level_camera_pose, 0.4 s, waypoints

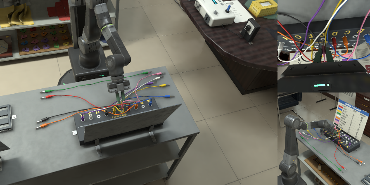R 43 1127 777, 23 72 -66, 94 0 33, 14. Base. Camera 1232, 9 79 60, 99 -12 0
R511782444523572434594500533014 B500500500

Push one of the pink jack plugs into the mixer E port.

R511787444523571434594500534000 B500499500
